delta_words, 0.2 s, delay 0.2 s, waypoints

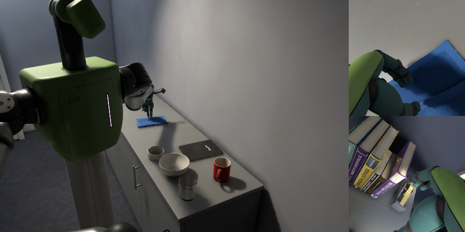R -51 655 272, 0 100 0, 39 0 -92, 96, tips 15 -12 123, 21 106 124, 4 106 125, -13 107 122, -28 104 102. L -162 782 1603, 7 96 -29, 25 -29 -92, 32, tips 15 -19 125, 21 -66 126, 4 -66 125, -10 -34 63, -20 -35 59. Camera 1552, 0 44 90, 100 0 0

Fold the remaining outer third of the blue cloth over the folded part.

L left 5 down 15 away 30 tipaway 13 tipleft 3t500500500i500500500m500500500r500500500l501500500
